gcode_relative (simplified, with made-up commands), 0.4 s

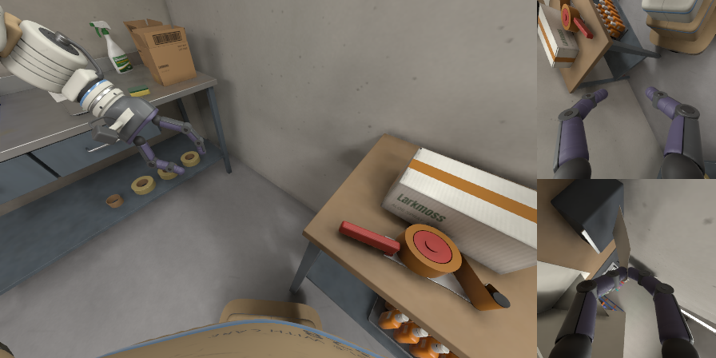R 265 -910 177, -18 -92 -36, 41 -40 82, 0, tips 0 -6 145, 0 7 146. L 382 198 192, 0 -63 -78, -30 74 -60, 55, tips 0 36 146, 0 -36 146. Base. Head 4 48. Camera 104 4 454, 66 5 -75, 7 -100 0

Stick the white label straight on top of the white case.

T1 G91 G1 X1.6 Y1.5 Z3.2
T1 M100 (thumb) 0.0 -2.3 0.9
T1 M100 (index) 0.0 2.9 1.9
T2 G91 G1 X0.1 Y0.0 Z0.0 A0.0 B0.0 C0.0 S55.7
